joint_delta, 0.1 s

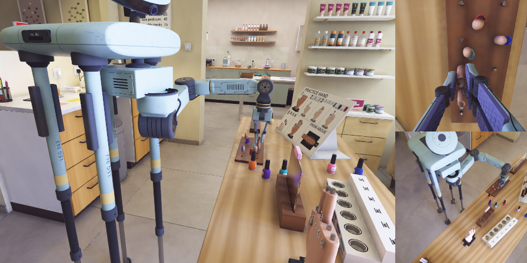R joints -109 99 85 100 80 94 89, 494 433 66, 0 0 -100, -99 -16 0, 13. Torso joints 605. Base. Camera 655 -613 451, -40 86 -33, 90 43 2

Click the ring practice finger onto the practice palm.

R500512486494486512502487
